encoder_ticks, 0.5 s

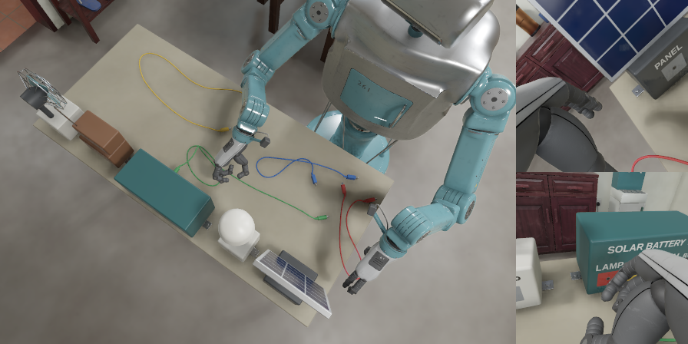R joints 35 28 -20 118 15 -83 79, 589 -212 841, 33 45 -83, 79 -61 -2, 13, tips 17 27 107, 18 67 108, 6 43 74. L joints 53 22 -22 105 22 -99 26, 601 218 871, 0 0 -100, -100 0 0, 96, tips 15 12 123, 21 -106 124, 4 -106 125. Torso joints 203. Base. Camera 828 29 1841, -29 -18 -94, -57 82 1
2445,2372,1818,3388,2213,1105,2948,13,17,27,107,18,67,108,6,43,74,2648,2301,1801,3246,2298,923,2343,96,15,12,123,21,-106,124,4,-106,125,203,0,0,2048

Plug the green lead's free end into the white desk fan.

2494,2375,1740,3326,2477,1246,2674,13,17,27,106,17,67,108,6,44,74,2648,2301,1801,3246,2298,923,2343,96,15,12,123,21,-106,124,4,-106,125,203,0,0,2048
